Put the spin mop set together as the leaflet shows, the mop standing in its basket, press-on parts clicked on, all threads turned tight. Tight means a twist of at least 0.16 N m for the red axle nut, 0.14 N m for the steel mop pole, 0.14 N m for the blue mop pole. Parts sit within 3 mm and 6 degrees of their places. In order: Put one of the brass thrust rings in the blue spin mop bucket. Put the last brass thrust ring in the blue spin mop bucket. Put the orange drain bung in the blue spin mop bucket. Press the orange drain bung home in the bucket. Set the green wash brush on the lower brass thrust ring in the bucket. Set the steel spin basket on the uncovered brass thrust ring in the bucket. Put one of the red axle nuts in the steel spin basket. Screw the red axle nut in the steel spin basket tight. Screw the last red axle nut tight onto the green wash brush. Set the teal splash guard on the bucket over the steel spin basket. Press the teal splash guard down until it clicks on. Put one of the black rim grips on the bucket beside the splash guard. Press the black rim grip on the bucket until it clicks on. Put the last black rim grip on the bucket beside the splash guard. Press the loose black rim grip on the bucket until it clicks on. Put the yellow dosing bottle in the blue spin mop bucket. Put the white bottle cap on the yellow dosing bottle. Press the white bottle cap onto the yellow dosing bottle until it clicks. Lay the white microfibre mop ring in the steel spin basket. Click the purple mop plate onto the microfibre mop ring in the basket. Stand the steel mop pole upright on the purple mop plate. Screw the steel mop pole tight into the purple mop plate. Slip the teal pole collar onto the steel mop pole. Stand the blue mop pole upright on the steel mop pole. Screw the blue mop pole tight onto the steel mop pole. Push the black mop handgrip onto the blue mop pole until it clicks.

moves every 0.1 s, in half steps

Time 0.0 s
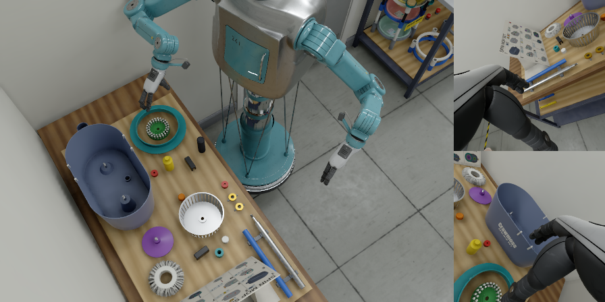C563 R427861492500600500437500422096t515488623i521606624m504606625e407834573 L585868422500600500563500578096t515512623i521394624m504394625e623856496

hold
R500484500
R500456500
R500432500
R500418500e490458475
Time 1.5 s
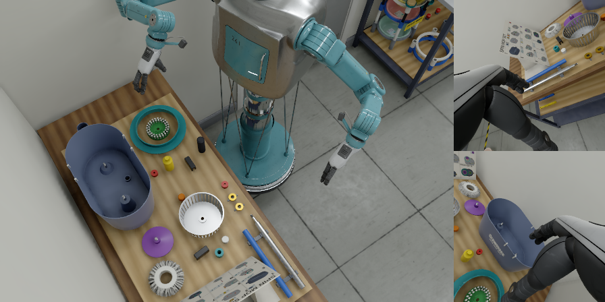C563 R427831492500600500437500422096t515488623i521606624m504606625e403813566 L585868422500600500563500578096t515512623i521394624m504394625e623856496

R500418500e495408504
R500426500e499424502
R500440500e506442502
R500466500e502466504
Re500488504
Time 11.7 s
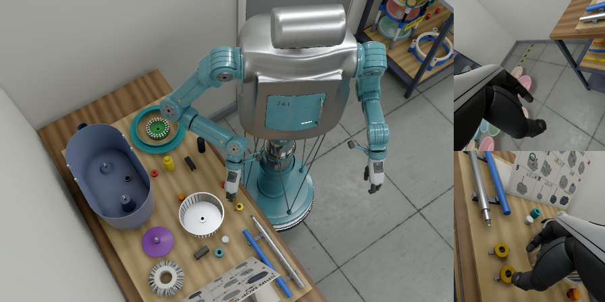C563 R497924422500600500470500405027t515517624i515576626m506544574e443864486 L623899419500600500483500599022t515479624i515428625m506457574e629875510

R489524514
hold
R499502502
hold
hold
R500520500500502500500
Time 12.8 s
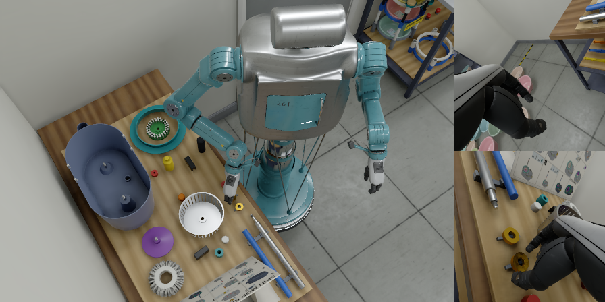C563 R496937424500600500468500405024t515520624i515574626m506544574e447866489 L623899419500600500483500599022t515479624i515428625m506457574e629875510

R500518500t500504500i500496500
R500506500t500499500i500501500m500500501
Rm500500501
hold
Rt500502500i500496500
Rt500505500i500495500
Ri500495500
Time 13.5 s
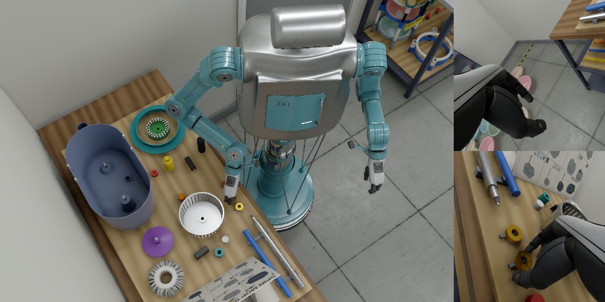C563 R496939424500600500468500405021t515521624i515571626m506544574e448867489 L623899419500600500483500599022t515479624i515428625m506457574e629875510

Rt500504500i500494500
Rt500504500i500494500
Rt500501500i500498500
Rt500505499i500496499m500500499
Rt501509498i501492497m500500497
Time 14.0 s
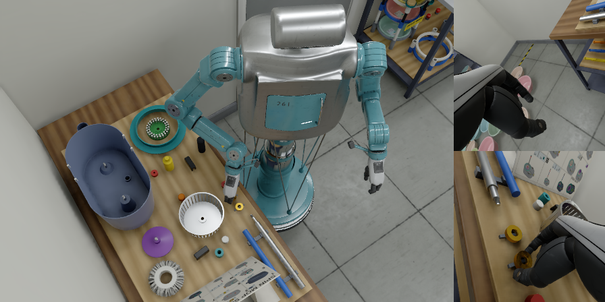C563 R496939424500600500468500405017t515524625i515568626m506544574e448867489 L623899419500600500483500599022t515479624i515428625m506457574e629875510

Rt501511497i501490497
Rm500500497
Rt501511498i501489498m500500497
Rm500500497
Rm500500497
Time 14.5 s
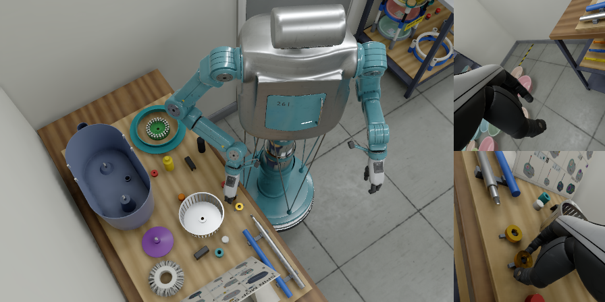C563 R496939424500600500468500405015t515525624i515567626m506544570e448867489 L623899419500600500483500599022t515479624i515428625m506457574e629875510

R500496500
R500476500m500500497
R497452498499502502500e483488494
R488434497499508502500e479484492
R478422493500514500500m500500497
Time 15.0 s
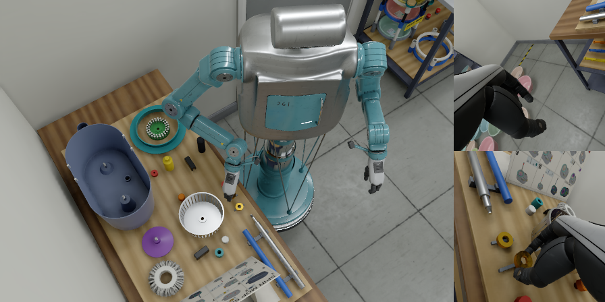C563 R495930423500600499465499406015t515525624i515567626m506544566e445865488 L623899419500600500483500599022t515479624i515428625m506457574e629875510

R467410489501522498500
R457398485502526501500
R451396483502530501500m500501499
R442400482500532500500e478480479
R430410484500536500500e473474478
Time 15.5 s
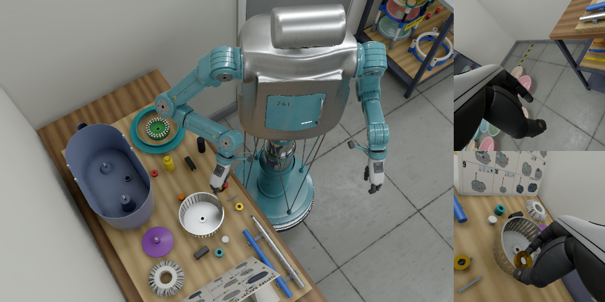C563 R483904420501600500443500418015t515525624i515567626m506544563e439860485 L623899419500600500483500599022t515479624i515428625m506457574e629875510

R417420485499540502500e472472485 L500500500
R405436485499542502500e471468493
R396450484502542501500
R389462484502542501500
R388470486500544500500
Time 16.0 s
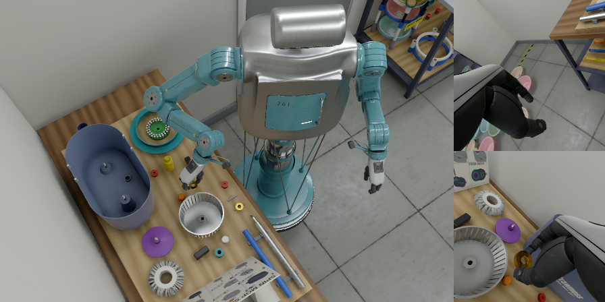C563 R457887416500600500417501444015t515525624i515567626m506545563e431851484 L623899419500600500483500599022t515479624i515428625m506457574e629875510

R385474487499544502500
R384476488499544502500e483476504
R383484490499546502500e488482500
R384496493499550502500e494492494
R387514499501552503500e501500491
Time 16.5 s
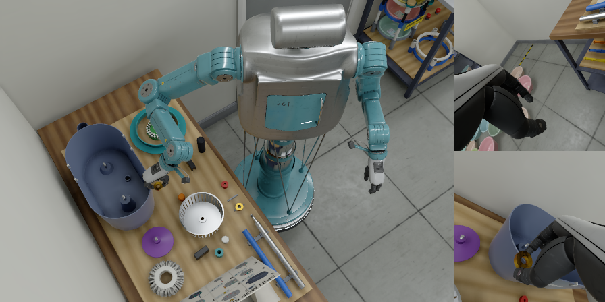C563 R426883413501600500401501484015t515525624i515567626m506545563e427846485 L623899419500600500483500599022t515479624i515428625m506457574e629875510

R388528505501554503500e504506486
R392544510499556502500e509512482
R397556513499556502500
R408560515499552502500
R420562513501546503500
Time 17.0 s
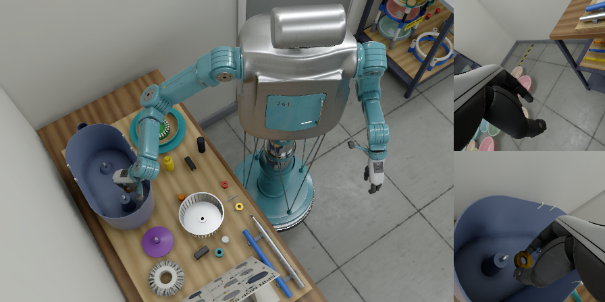C563 R398894415501600499406501534015t515525624i515567626m506545563e430849480 L623899419500600500483500599022t515479624i515428625m506457574e629875511

R447564509501532503500
R473560502501516503500
R491538499
R498514499499500502500
R500502500
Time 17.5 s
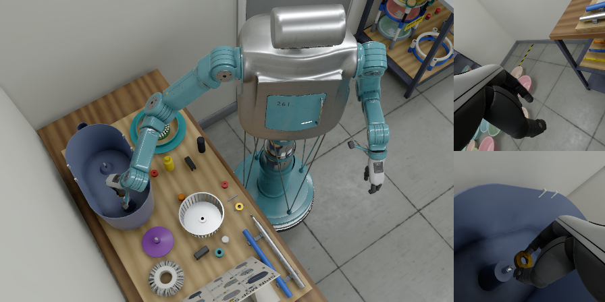C563 R390906417500600500413500549015t515525624i515567626m506545563e433852475 L623899419500600500483500599022t515479624i515428625m506457574e629875511

hold
R500504500
R503520499499500502500
R506536499497500501500
R506540499497500501500
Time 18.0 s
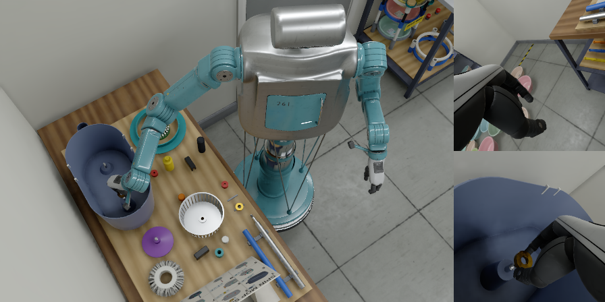C563 R391910416499600499413500549015t515525624i515567626m506545563e434854475 L623899419500600500483500599022t515479624i515428625m506457574e629875511

R503536499
R500534500
R500534500
R500534500
R500530500t500511497
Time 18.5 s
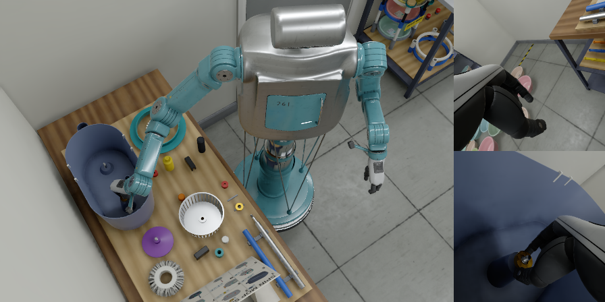C563 R391920416499600498413500549015t515525624i515567626m506545563e437856473 L623899419500600500483500599022t515479624i515428625m506457574e629875511

R500520500
hold
hold
hold
hold
hold
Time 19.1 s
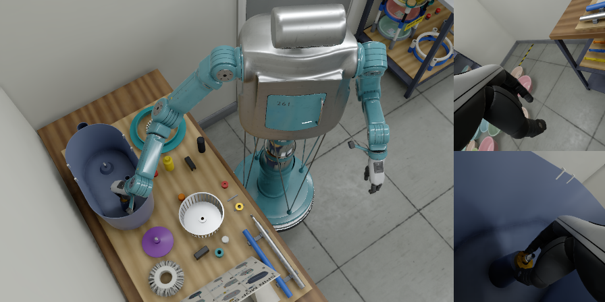C563 R391921416498600498413499549015t514525624i515567625m506545563e438857472 L623899419500600500483500599022t515479624i515428625m506457574e629875511

R502494501
R503478499e487488509
R500466500
R500462500
R500462500
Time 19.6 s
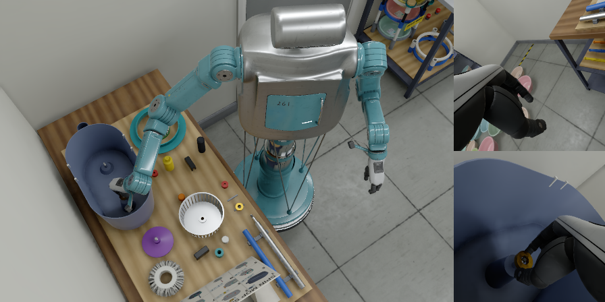C563 R391914416499600498413500549015t514525624i515567626m506545563e435855474 L623899419500600500483500599022t515479624i515428625m506457574e629875511

R500462500
R500464500
R500466500
R500478500
hold
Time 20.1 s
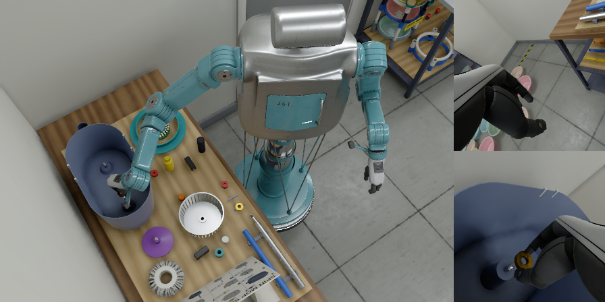C563 R391907416499600498413500549015t514525624i515567626m506545563e433852476 L623899419500600500483500599022t515479624i515428625m506457574e629875511

hold
hold
R500518500
R500536500501500503500
R500542500
R498536499
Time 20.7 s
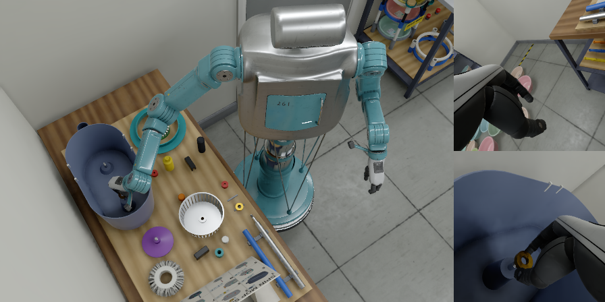C563 R391913416498600498413499549015t514525624i515567626m506545563e435854475 L623899419500600500483500599022t515479624i515428625m506457574e629875511

R500532500
R500532500
R500534500
R500532500
R500520500
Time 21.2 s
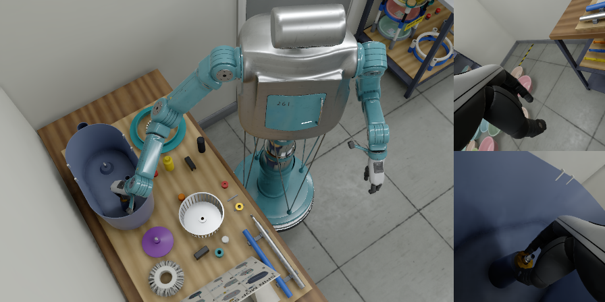C563 R391921416498600498413499549015t514525624i515567626m506545563e438857472 L623899419500600500483500599022t515479624i515428625m506457574e629875511

Rt502510498
R502508501
hold
R502506501
R502494501
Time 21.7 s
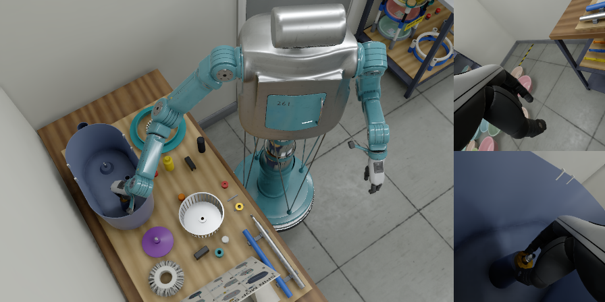C563 R391921417497600498413498549015t514525624i515567626m506545563e438857472 L623899419500600500483500599022t515479624i515428625m506457574e629875511

R500478500
R500466500
R500462500
R500462500e483486508
R500462500e483484508
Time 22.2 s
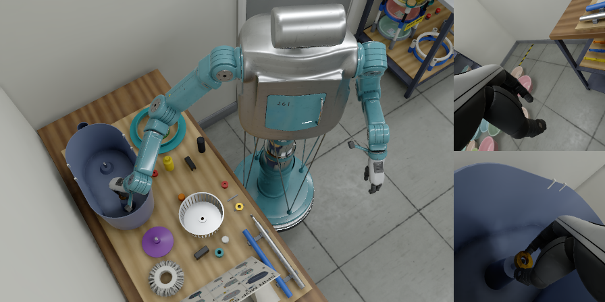C563 R391913416498600498413499549015t515525624i515567626m506545563e435854475 L623899419500600500483500599022t515479624i515428625m506457574e629875511

R500464500
R500466500
R500480500
R500492500
hold
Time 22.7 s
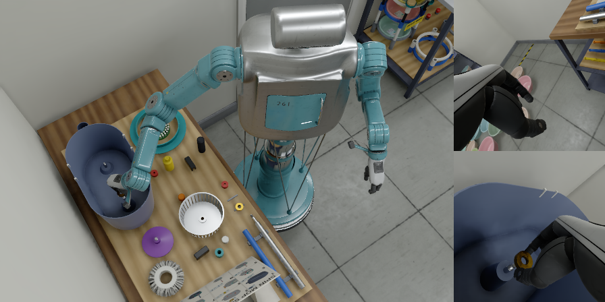C563 R391907416498600498413499549015t515525624i515567626m506545563e433852476 L623899419500600500483500599022t515479624i515428625m506457574e629875511

hold
R499518502
R499536502501500498500
R500542500
R500536500
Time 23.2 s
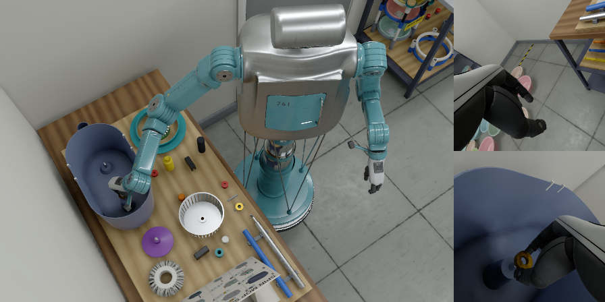C563 R391914417499600499413500549015t515525624i515567626m506545563e435854475 L623899419500600500483500599022t515479624i515428625m506457574e629875511

R502534501
R500532500
R500532500
R500532500
R500520500
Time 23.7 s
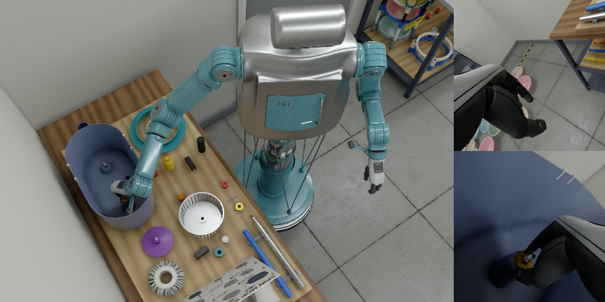C563 R391921417498600499413499549016t515525624i515566625m506545563e437856472 L623899419500600500483500599022t515479624i515428625m506457574e629875511

R502508501
hold
hold
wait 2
R502494501
R503478499
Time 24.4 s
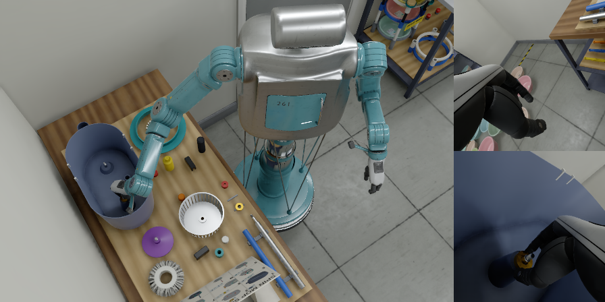C563 R391920417498600499413499549016t515525624i515567626m506545563e437856473 L623899419500600500483500599022t515479624i515428625m506457574e629875511

R500466500
R500462500
R500462500
R500464500
R500464500e484484506
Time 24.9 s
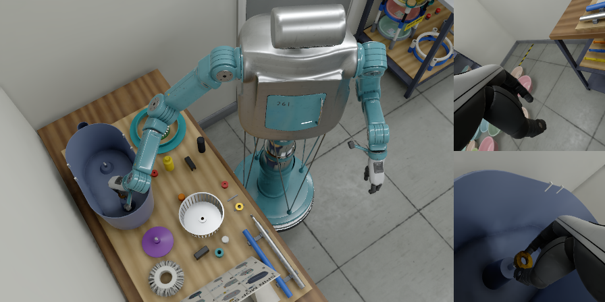C563 R391911417499600499413499549016t515525624i515567626m506545563e435854475 L623899419500600500483500599022t515479624i515428625m506457574e629875511

R500466500
R500478500
hold
hold
hold
R499518502
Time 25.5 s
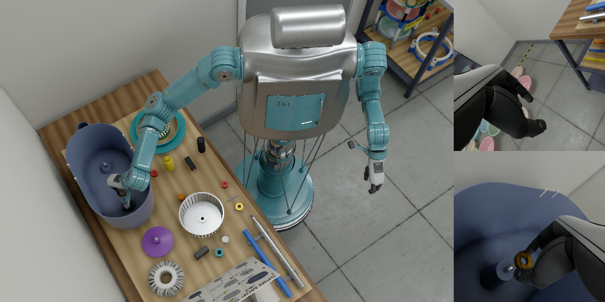C563 R391907417499600499413499549016t515525624i515567626m506545563e433852476 L623899419500600500483500599022t515479624i515428625m506457574e629875510

R497536501
R497540501
R500536500
R502534501
R500532500500500500500
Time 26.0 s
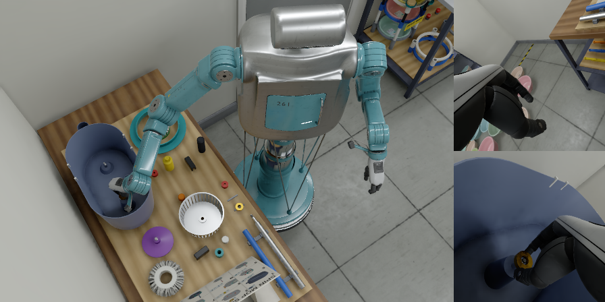C563 R390916417499600499413499549016t515525624i515567626m506545563e436855474 L623899419500600500483500599022t515479624i515428625m506457574e629875510

R500532500
R500532500
R500520500
hold
hold
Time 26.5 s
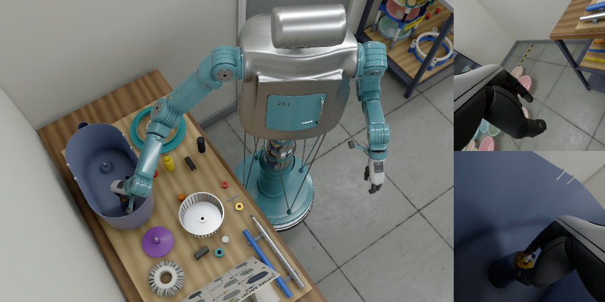C563 R390921417498600499413499549016t515525624i515566625m506545563e437856472 L623899419500600500483500599022t515479624i515428625m506457574e629875510

R500508500501500498500
hold
hold
hold
hold
R503494499
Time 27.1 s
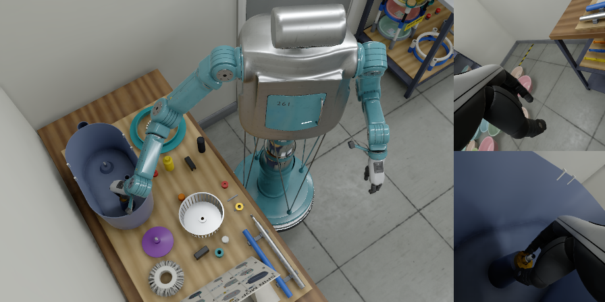C563 R390921417498600500413499549016t515525624i515566626m506545563e437856472 L623899419500600500483500599022t515479624i515428625m506457574e629875511

R503478499
R500466500
R500462500
R500462500
R500464500
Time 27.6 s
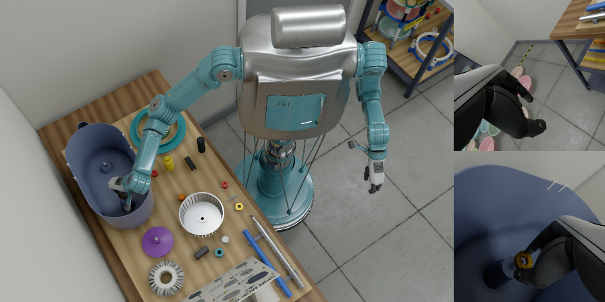C563 R390912417499600499413499549016t515525624i515567626m506545563e435854474 L623899419500600500483500599022t515479624i515428625m506457574e629875510

R500464500
R500466500
R500478500
hold
hold
R500500500
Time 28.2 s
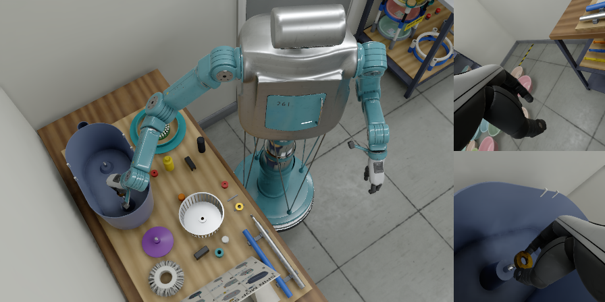C563 R390907417499600499413499549016t515525624i515567626m506545563e433853475 L623899419500600500483500599022t515479624i515428625m506457574e629875510

R500502500
R500516500e500500500
R499532502e504504498
R499536502
R500534500
